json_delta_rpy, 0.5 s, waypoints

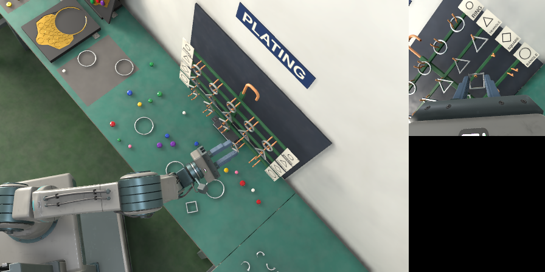R 144 -638 173, 34 -93 18, -61 -36 -71, 36. Base. Camera -181 -359 1485, 28 -15 -95, -21 -97 9

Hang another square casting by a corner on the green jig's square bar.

{"arm": {"position": {"x": 14.0, "y": -26.2, "z": -5.2}, "rotation": {"roll": 0.1, "pitch": 0.0, "yaw": 0.0}, "grip": 0.22}, "base": {"forward": -0.1, "left": 0.0, "turn_left": 0.0}}
